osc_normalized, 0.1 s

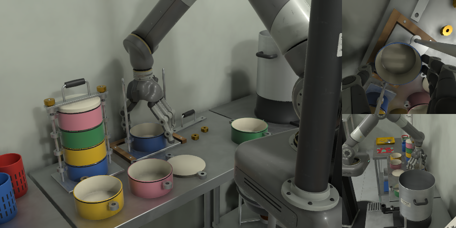R 590 205 62, 0 0 -100, -72 -69 0, 118, tips 0 -74 176, 30 64 178, 0 68 178, -30 94 176. Camera -450 570 559, 85 -37 -38, -41 -91 -4

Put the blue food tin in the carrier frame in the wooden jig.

[0.000, 0.000, 0.047, 0.000, 0.000, 0.000, -0.79, 0.000, -0.015, 0.000, 0.000, 0.033, 0.000, 0.000, 0.021, 0.000, 0.000, 0.062, -0.034]
